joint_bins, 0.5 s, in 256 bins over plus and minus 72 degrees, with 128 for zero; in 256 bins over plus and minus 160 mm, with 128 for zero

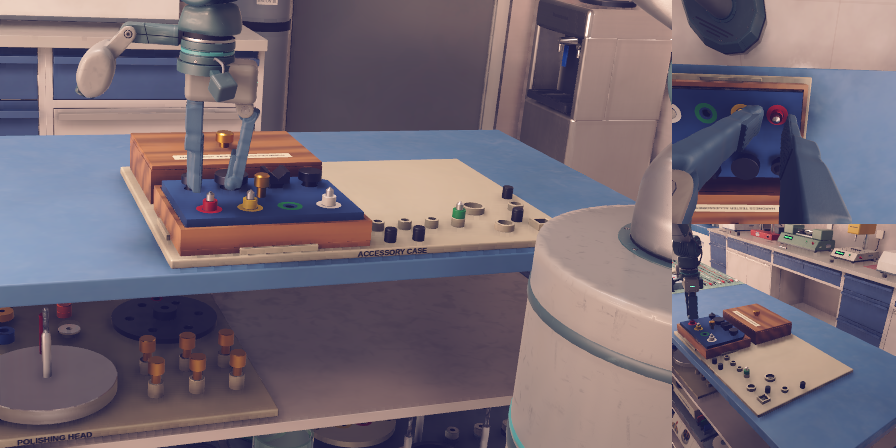R joints -67 41 96 1 42 58, 260 540 91, -1 1 -100, -14 99 1, 27. Torso joints 236. Base. Camera -906 343 455, 94 2 -33, 5 -100 8

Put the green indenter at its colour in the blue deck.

139 116 144 127 125 140 77 128 128 128 128
